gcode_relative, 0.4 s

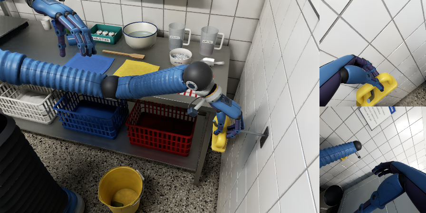R 537 186 1279, 29 -27 -92, 90 -25 36, 116, tips 15 -27 139, 23 111 142, 6 111 142, -11 112 137. L 997 232 1015, 7 0 -100, -100 2 -7, 23, tips 15 -20 145, 23 -58 143, 6 -59 142, -11 -59 137. Camera 913 -289 1611, -19 69 -70, 96 26 0

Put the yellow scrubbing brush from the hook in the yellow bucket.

T2 G91 G1 X-8.4 Y-0.7 Z6.6 A0.5 B11.1 C0.1 S8.7
